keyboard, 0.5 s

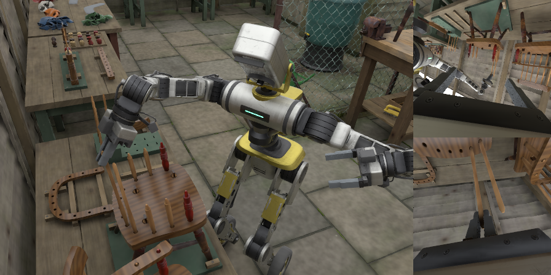R -258 568 682, -46 83 -32, 54 -2 -84, 9. L 370 615 715, -92 34 20, -21 0 -98, 110. Base. Camera 1089, 2 58 81, 100 -3 0

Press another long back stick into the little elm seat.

R> d3 f27 w1 x9
